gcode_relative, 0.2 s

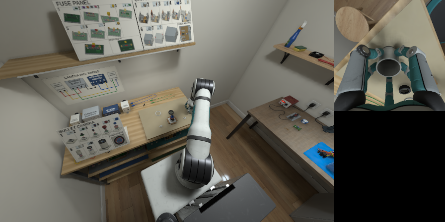R 567 -408 68, 0 0 -100, 13 99 0, 52, tips 0 -34 147, 31 -10 147, 19 27 147, -21 28 147, -34 -11 147. Base. Camera 11 150 952, 56 -28 -78, -45 -89 0

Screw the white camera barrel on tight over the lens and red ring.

G91 G1 X0.4 Y0.1 Z1.3 A0.0 B0.0 C0.0 S36.2
M100 (thumb) 0.0 5.9 -2.3
M100 (index) -7.2 2.0 -3.0
M100 (middle) -4.7 -6.3 -3.0
M100 (ring) 4.6 -6.7 -3.2
M100 (little) 8.1 2.9 -3.3
